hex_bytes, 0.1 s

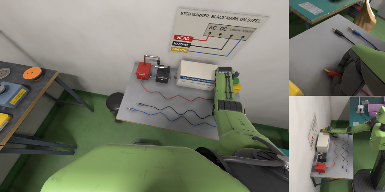R 500 674 342, 21 96 18, 2 18 -98, 1, tips 18 34 106, 19 56 108, 7 44 65, -10 42 58. Base. Camera 672, 0 87 49, 100 0 0

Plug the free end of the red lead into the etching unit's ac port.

8037FC7DF800800800FE6800800800800800800800800800800800800800800800
